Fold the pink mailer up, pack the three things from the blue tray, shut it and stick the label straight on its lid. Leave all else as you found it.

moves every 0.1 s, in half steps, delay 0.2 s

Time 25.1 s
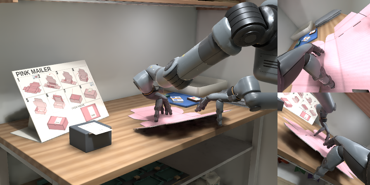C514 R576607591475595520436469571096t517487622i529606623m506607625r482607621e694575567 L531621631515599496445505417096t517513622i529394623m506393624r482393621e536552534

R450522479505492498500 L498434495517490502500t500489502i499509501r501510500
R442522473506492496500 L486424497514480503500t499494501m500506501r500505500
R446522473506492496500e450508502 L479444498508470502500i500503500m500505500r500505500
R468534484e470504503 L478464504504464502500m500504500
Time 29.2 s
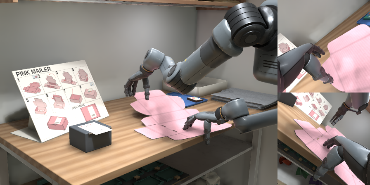C514 R563626586474593525432464564096t517487622i529603624m506607625r482607621e682579564 L502602640501600499575499434083t517503624i528404625m506404625r483403621e540556535

Ri499488503 L501552507499484497500
Ri499487503 L500538500
Ri499489502 L507506490
Rm500490502 L520462470e481530454
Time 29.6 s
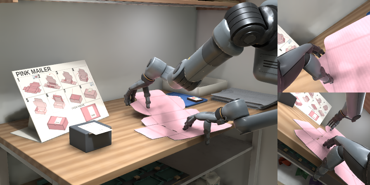C514 R563626586473593525432464564096t517487622i529602624m506607624r482607621e682579564 L503611641502600499581498442083t517503624i528404625m506404625r483403621e545555539

L529428452500502500500
L532416445496506498500
L534420441494510495500
Rm500492502 L537430436493516492500i500503501r500502500
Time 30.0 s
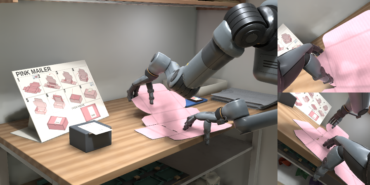C514 R563626586473593525432463564096t517487622i529601625m506606625r482607621e682579564 L508598632502600499580498440084t517503624i528401624m506403625r483402621e540561529

L539438428494520495500i500504501
L543450419496520498500r500502500
Ri499490502m500493501 L549464413498522499500i499505501r500502500e494528428
L551478409499522502500i499505501r500501500e497528418
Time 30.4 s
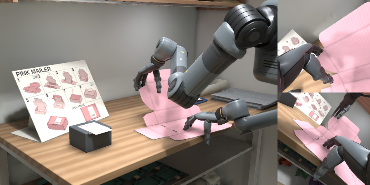C514 R563626586473593525432463564096t517487622i529601625m506606625r482607621e682579564 L517584617504600497572495430085t517503624i528401624m506403625r483403621e538567517

L547492412499526502500i499506501r500499500
Rm500494502 L538504421496532498500r500499500
L530512432493536496500
L524520443495538497500
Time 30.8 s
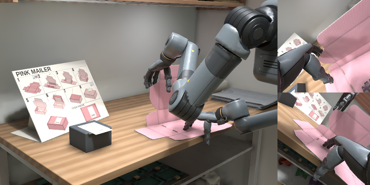C514 R563626586473593525432463564096t517487622i529601625m506606625r482607621e682579564 L526580598502600498557497418083t517503624i528405625m506403625r483403621e538572499

L520528452496538498500
Rm500494501 L516536459498536499500i500501500
Rm500495501 L514540464500536500500
L512544472502538501500
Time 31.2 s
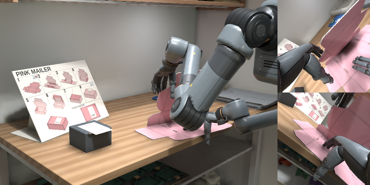C514 R563626586473593525432463564096t517487622i529601625m506606625r482607621e682579564 L531585587502600495532495405082t517503624i528406625m506403625r483403621e538573484

L509546482504536500500i500499500
L507552490507536499500
L504562497509536500500i500498500
Rm500496501 L501574503513534500500
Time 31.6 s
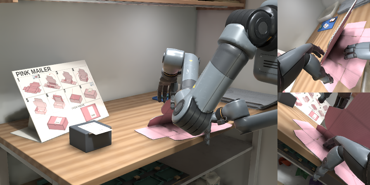C514 R563626586473593525432463564096t517487622i529601625m506606625r482607621e682579564 L534595582500600499504499400082t517503624i528406625m506403625r483403621e539571473

L501576507512528499500i500498500
L500566509507518499500
L500552509504510500500
L501536507501504498500
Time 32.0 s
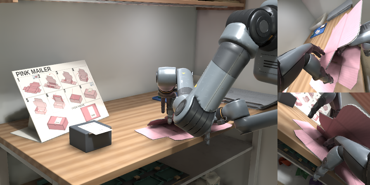C514 R563626585473593525432464564096t517487622i529601624m506607625r482607621e682579564 L534609583501600509483509402084t517503624i528402625m506403625r483403621e539570468

Rm500496501 L501530503
hold
R501520503493498492500
Li500502501
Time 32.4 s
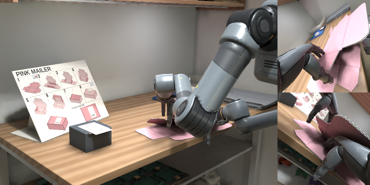C514 R563626585473593525432463564096t517487622i529602624m506608624r482607621e682579564 L534611584503599513482513403084t517503624i528402624m506403625r483403621e539570467

Rm500495502
hold
Rm500494502 Li500503500
hold
Rm500494501
hold
Li500504501
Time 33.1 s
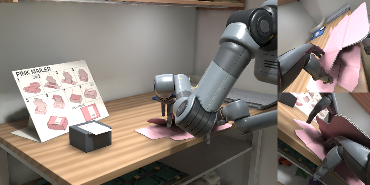C514 R563626585473593525432463564096t517487622i529602624m506608625r482607621e682579564 L534611584503599513482513403084t517503624i528402624m506403625r483403621e539570467

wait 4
Li500505502
hold
hold
hold
Rm500493502
Li500505501
hold
Rm500493501 Li500505500
hold
hold
